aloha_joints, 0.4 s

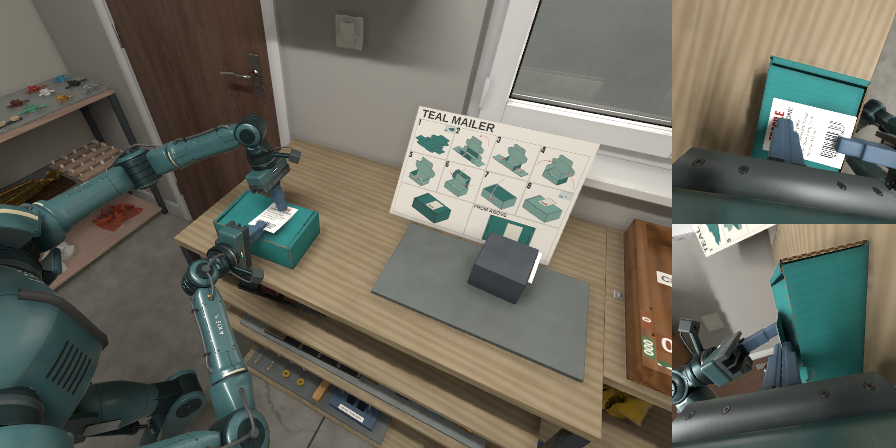R joints 50 2 -71 100 -13 -58 149, 508 175 92, 82 54 -18, -15 -9 -98, 0. L joints 82 37 -64 74 84 -95 -23, 584 218 96, 13 -22 -97, -84 -55 1, 0. Torso joints 258. Base. Camera 345 -472 701, 36 63 -69, 86 -52 -2
[1.435, 0.654, -1.117, 1.289, 1.469, -1.659, -0.394, 0.00, 0.871, 0.031, -1.233, 1.748, -0.220, -1.020, 2.597, 0.00, 0.258, 0.000, 0.000, 0.000]

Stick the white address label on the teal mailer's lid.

[1.418, 0.658, -1.118, 1.295, 1.462, -1.642, -0.396, 0.00, 0.874, 0.029, -1.231, 1.747, -0.216, -1.022, 2.593, 0.09, 0.257, 0.000, 0.000, 0.000]
